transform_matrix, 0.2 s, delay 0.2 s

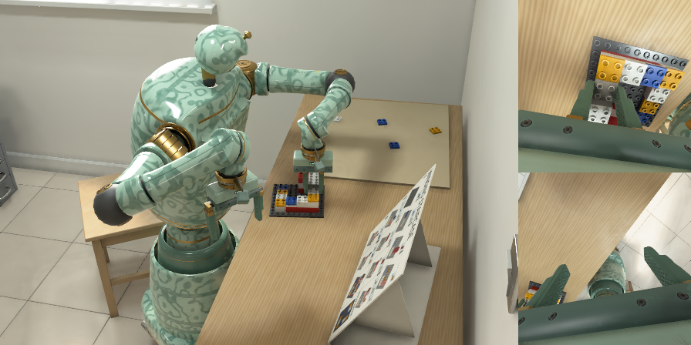R 403 -411 234, 1 0 -100, -55 -83 -1, 110. L 435 14 60, 1 0 -100, -95 -32 -1, 31. Base. Camera 971 -1418 1144, -37 74 -56, 91 42 -5
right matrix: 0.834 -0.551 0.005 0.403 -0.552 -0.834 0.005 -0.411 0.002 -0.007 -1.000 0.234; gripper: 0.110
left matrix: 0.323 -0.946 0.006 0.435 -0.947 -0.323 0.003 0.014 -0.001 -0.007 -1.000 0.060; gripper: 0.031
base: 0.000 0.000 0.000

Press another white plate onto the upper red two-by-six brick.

right matrix: 0.834 -0.552 0.005 0.404 -0.552 -0.834 0.005 -0.411 0.002 -0.007 -1.000 0.234
left matrix: 0.322 -0.947 0.002 0.434 -0.947 -0.322 0.002 0.014 -0.001 -0.003 -1.000 0.056; gripper: 0.020
